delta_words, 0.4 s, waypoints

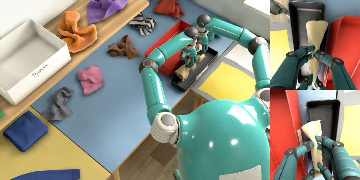R 303 1522 1315, -1 100 -1, 75 0 -66, 0, tips 0 -9 144, 12 6 145, -12 6 145. L 234 1524 1233, 1 100 1, -76 0 65, 0, tips 0 5 144, 12 -8 146, -12 -7 145. Base. Camera 1614, -3 82 57, 100 4 0

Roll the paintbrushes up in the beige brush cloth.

R down 7 tipaway 0t500509496i500494497m500493497 L down 7t500491496i500508497m500507497 B500500500
